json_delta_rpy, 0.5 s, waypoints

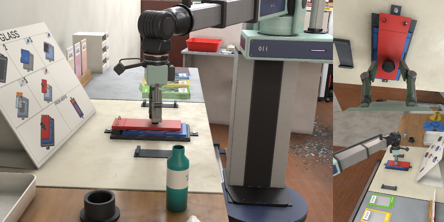R 705 -425 55, 0 0 -100, -98 -21 0, 56. Camera 1732 -334 381, -95 -6 -29, -7 100 2

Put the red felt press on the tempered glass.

{"arm": {"position": {"x": -0.5, "y": 3.0, "z": 78.9}, "rotation": {"roll": 0.0, "pitch": -0.1, "yaw": 0.0}}}
